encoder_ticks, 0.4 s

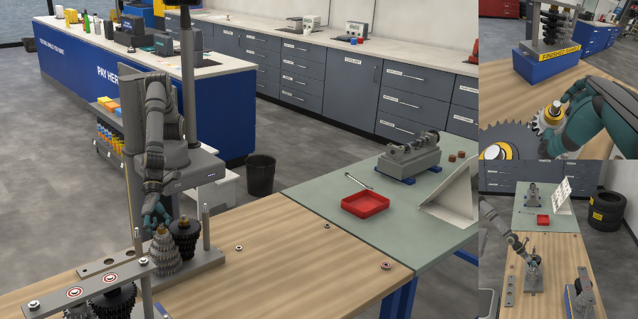R joints 41 30 7 100 -24 3 66, 546 -299 981, 49 19 -85, 37 -93 0, 30, tips 13 10 92, 13 69 93, 5 37 61. Torso joints 574. Base. Camera 1612 -790 1733, -74 53 -41, 59 81 0
2512,2390,2129,3182,1775,2087,2801,30,13,10,92,13,69,93,5,37,61,574,0,0,2048

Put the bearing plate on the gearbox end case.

2805,2299,2410,3243,1815,2167,2633,44,12,1,101,12,78,101,5,36,62,574,0,0,2048
